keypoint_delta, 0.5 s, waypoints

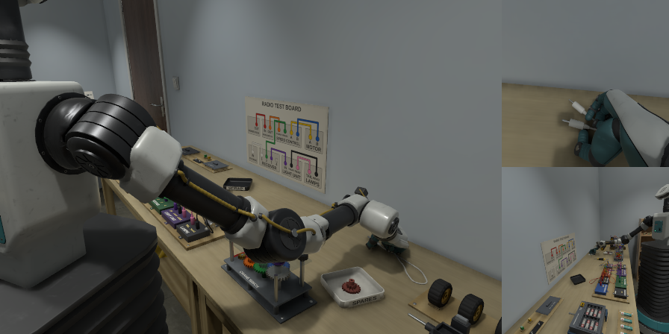R 358 535 866, -17 86 48, 94 0 34, 9, tips 18 30 107, 18 64 108, 6 44 74, -10 40 66, -21 39 60. Base. Camera 533, -1 31 95, 100 3 0

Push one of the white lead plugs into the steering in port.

R496494511504501501495501497t500500500i500499500m500500500r500500500l500500500 B500500500
